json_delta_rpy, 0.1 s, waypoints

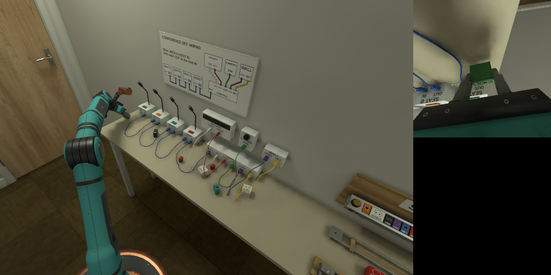R 571 859 56, 55 17 -82, -30 95 0, 44. Base. Camera 180 -367 880, 53 54 -65, 74 -67 5

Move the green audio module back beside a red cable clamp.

{"arm": {"position": {"x": -5.4, "y": -45.0, "z": 30.8}, "rotation": {"roll": -0.2, "pitch": 0.0, "yaw": 0.5}, "grip": 0.31}, "base": {"forward": 0.1, "left": 0.1, "turn_left": 0.0}}
